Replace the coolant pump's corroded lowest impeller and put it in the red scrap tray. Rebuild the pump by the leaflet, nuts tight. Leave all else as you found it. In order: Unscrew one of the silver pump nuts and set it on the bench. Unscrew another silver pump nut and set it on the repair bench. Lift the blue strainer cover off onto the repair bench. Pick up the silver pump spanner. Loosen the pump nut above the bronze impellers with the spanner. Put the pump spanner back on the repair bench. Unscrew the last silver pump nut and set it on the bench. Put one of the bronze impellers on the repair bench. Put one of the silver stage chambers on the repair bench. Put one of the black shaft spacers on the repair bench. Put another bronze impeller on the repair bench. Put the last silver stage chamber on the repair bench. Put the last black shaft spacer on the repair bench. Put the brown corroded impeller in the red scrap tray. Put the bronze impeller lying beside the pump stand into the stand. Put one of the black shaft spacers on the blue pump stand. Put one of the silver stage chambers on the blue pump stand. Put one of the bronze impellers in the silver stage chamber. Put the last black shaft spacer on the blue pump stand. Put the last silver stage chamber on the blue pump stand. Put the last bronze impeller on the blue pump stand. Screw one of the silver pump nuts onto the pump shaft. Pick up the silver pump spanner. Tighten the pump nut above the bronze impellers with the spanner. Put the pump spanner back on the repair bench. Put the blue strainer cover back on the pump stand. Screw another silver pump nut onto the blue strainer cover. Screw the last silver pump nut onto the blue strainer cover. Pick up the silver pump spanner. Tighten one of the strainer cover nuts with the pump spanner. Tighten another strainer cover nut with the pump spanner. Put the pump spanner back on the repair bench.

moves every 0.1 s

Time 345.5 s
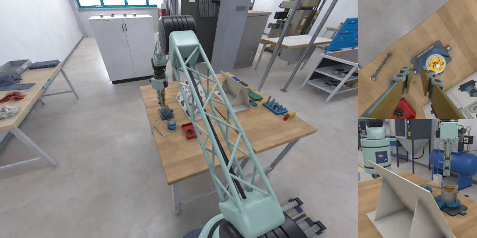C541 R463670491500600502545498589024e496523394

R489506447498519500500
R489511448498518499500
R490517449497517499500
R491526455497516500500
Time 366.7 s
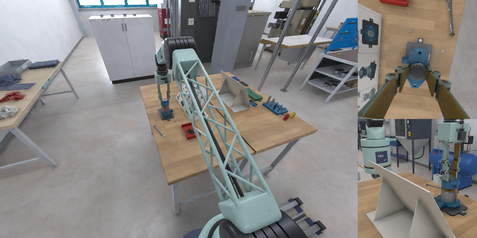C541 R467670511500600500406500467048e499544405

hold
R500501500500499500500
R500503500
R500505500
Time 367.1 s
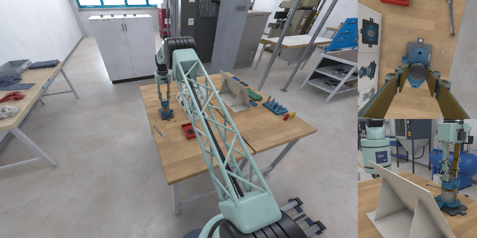C541 R467670511500600500406500466048e499544405

R500506500
R500506500
R500507500
R500507500
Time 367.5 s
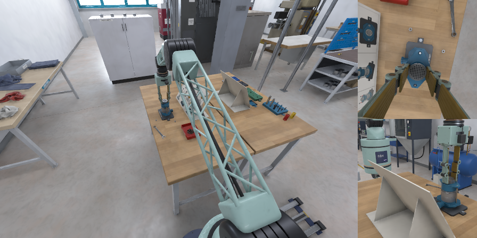C541 R467673511500600500406500466048e499546406

R500505500
R500502500
hold
hold
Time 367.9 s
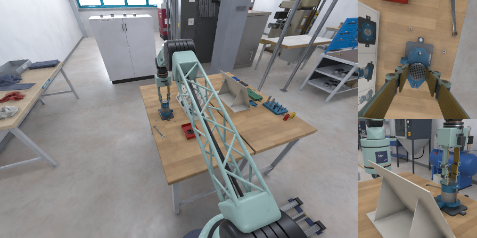C541 R467675511500600500406500466048e499546406

R500501500500500500512
hold
hold
hold
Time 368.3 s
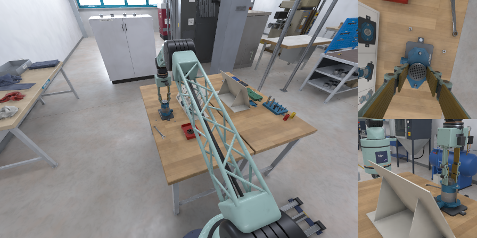C541 R467675511500600500406500466059e499546406

hold
hold
R500495499
R499486499500499500500
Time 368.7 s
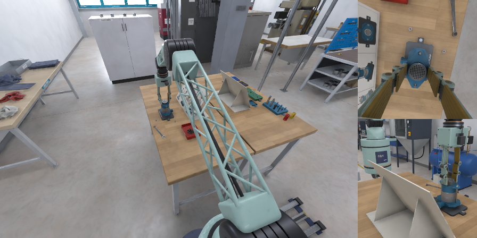C541 R467674511500600501406500466061e499546406

R496480495500494500500
R490481488499487500500
R483487480499478500461
R476494472500469500500
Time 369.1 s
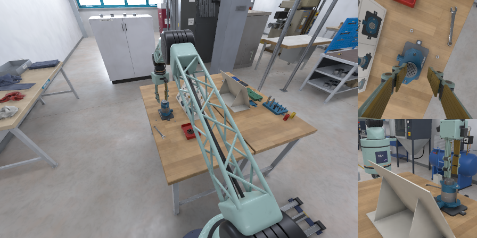C541 R462667504499600500418500443060e497538402

R472502467500464499500
R472508465499462499500
R474517469499466500500
R479527474499472500500
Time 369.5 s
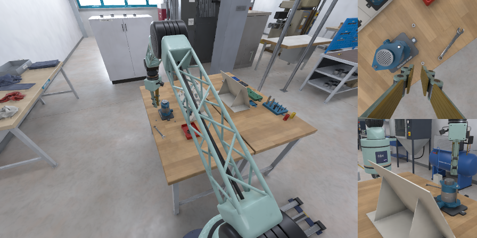C541 R450672490500600501459501409022e489529395

R486536483499480500500
R492544491499490500500
R497548496499496501500
R499547499
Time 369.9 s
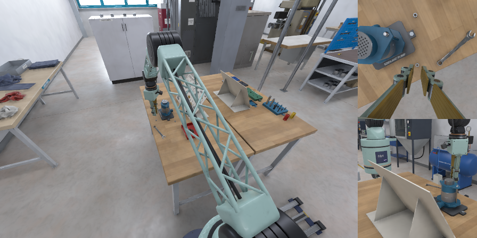C541 R447692487500600500474500403022e485538397

R501538500
R500527500
R500515500
hold
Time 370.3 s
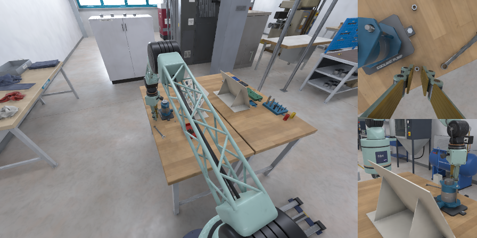C541 R447702487500600499474499404022e484546400

hold
hold
hold
R499508501500501500500
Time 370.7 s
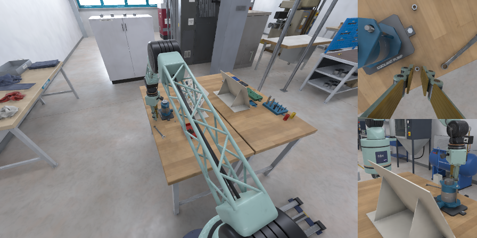C541 R447702487500600500473500404022e484546400

R499514501
R499516501
R500510500
R500505500
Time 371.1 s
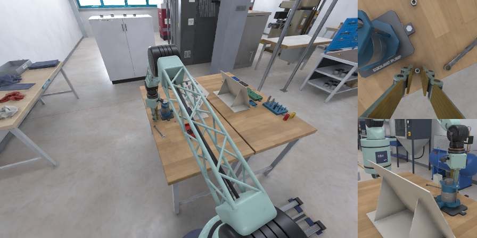C541 R447708487500600500473500404022e483550402

hold
hold
R500501500500500500490
R500501500500500500490
R500501500500500500490
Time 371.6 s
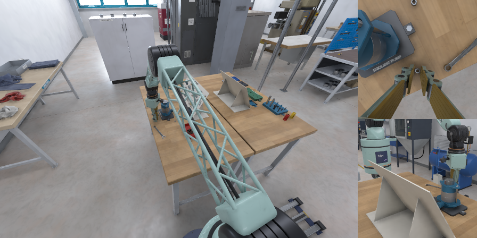C541 R447708487500600500473500404013e483550402

R500501500500500500496
hold
R500501500500500500495
R500501500500500500504
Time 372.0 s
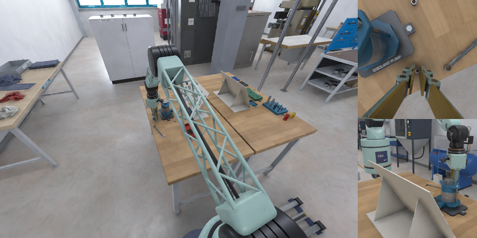C541 R447708487500600500473500404012e483550402

hold
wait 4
R500489500
R500476501
R502459503500499500500
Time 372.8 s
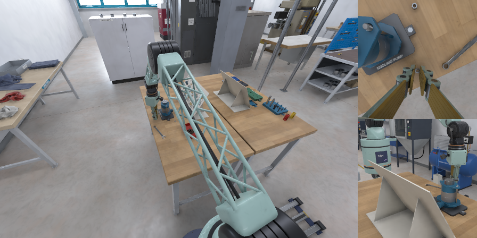C541 R447701487500600501473501404012e483547401

R503451506499497500500
R505447510498494500500
R507448516499491499500
R511454524499487499500
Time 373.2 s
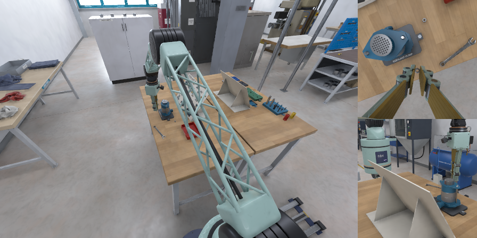C541 R449678493500600501484501401012e487535397

R515460532499482500500
R519472541499478500500
R520483545500475500500
R520494545501476500500
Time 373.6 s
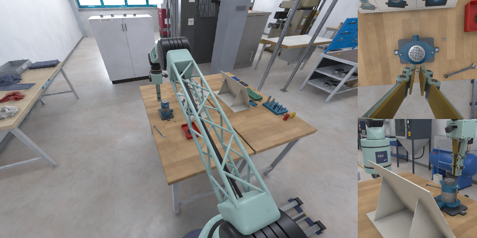C541 R457666510500600499518499402012e493544403

R518502541501478500500
R515507533502482500500
R510512523502488500500
R506510513502493500500
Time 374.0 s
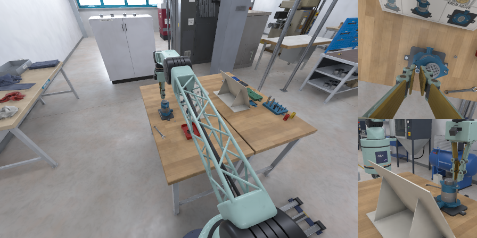C541 R463669522499600499540499408012e497565411

R502506506
hold
hold
hold
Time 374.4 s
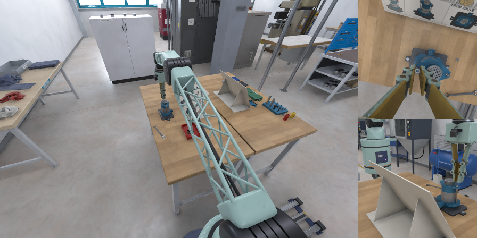C541 R463670523500600500541500409012e497566411

R500506500
R500511500
R500512501
R500506501
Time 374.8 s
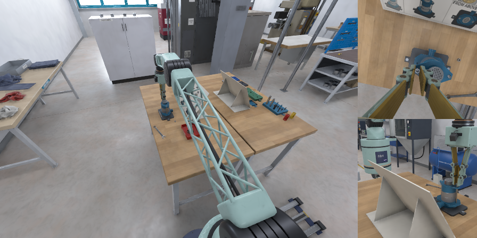C541 R463674523500600500541500409012e497568412

R500504500
R500505500
hold
hold
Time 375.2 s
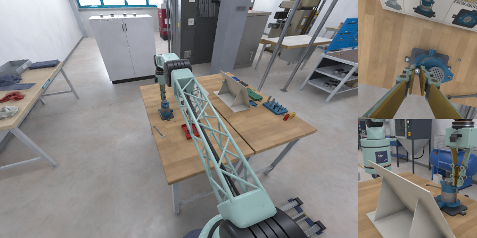C541 R463675523500600500541500409012e497568412

R500502500500508500500
R500502500500518500500
R500502500500528500500
R500502500500535500500
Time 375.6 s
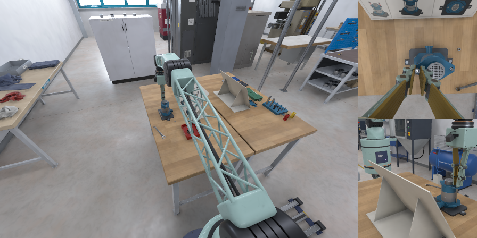C541 R463675523500600500510500401012e497568412

R500502500500539500500
R500501500500540500500
R500501500500540500500
R500502500500541500500
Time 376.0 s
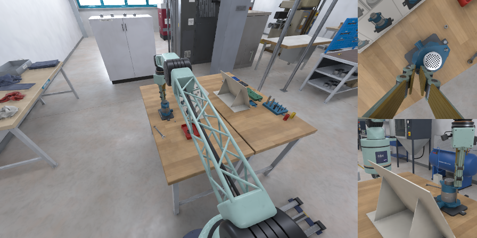C541 R463675523500600501451500413012e497567412

R500501500499541500500
R500501500499540500500
R500501500500540500500
R500501500501540500500
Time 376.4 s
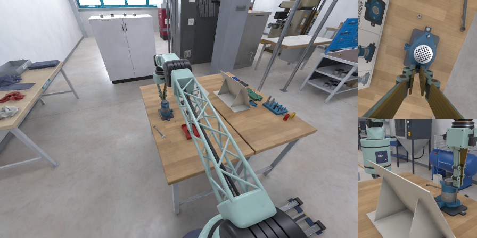C541 R463675523500600501409500458012e497568412

R500501500500540500500
R500501500499540500500
R500501500500540501500
R500501500501540500500
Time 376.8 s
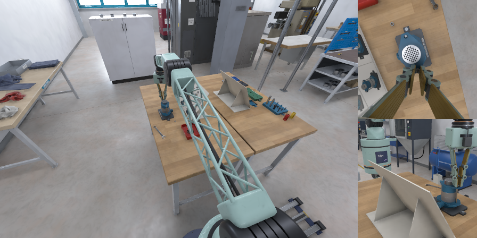C541 R463675523500600501402500519012e497568412

R500501500500540500500
R500501500499540500500
R500501500499540501500
R500501500500540500500
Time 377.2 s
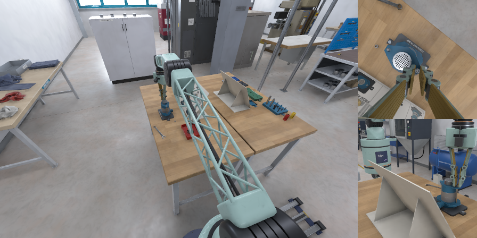C541 R463675523500600500431500573012e497568412

R499501500500540500500
R499501500500540500500
R499501500500540500500
R499501500500540500500
